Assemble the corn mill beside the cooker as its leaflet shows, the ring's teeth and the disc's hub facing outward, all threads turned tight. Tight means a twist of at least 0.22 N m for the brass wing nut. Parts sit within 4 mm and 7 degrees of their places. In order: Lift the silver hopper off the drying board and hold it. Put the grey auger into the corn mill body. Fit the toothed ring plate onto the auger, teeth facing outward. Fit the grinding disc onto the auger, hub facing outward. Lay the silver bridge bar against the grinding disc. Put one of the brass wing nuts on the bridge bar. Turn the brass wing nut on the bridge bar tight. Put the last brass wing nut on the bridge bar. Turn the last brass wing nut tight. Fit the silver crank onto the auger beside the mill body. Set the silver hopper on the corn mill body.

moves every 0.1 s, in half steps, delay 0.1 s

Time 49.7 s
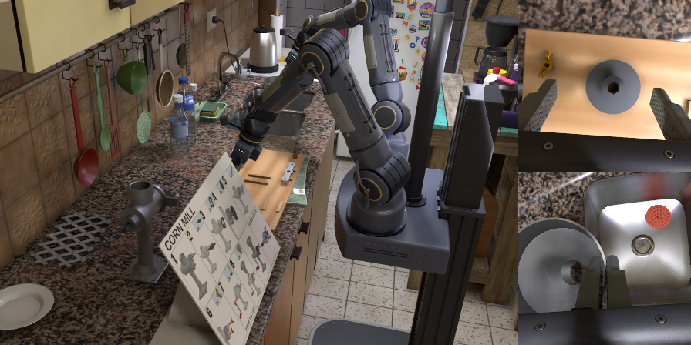C527 R522662756450586506524508597004e589582689 L483690611464593507525502597092e535582558

L502500500502500500500
L501500498
hold
hold
hold
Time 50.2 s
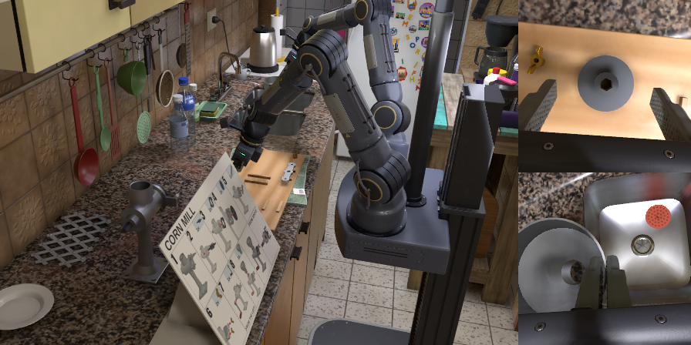C527 R522662756450586506524508597004e589582689 L483691611465593509525500597092e535582558

L501504498500498500460
L500512498500494500460
L498526500502488500460
L497536503502482500500
L499540502500484500500
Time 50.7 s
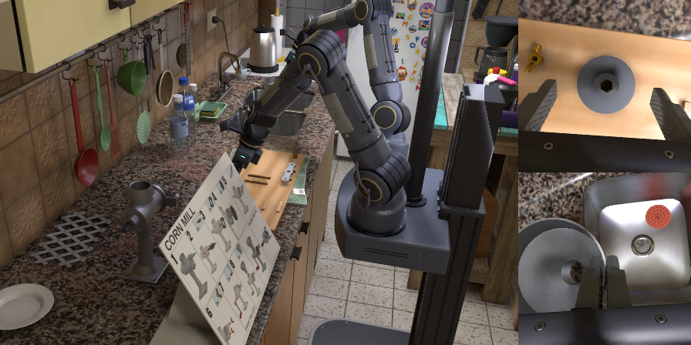C527 R522662756450586506524508597004e589582689 L483695612465593507518500598087e533584563

L498540500500488500468
L500534498
L500528498
L501520498
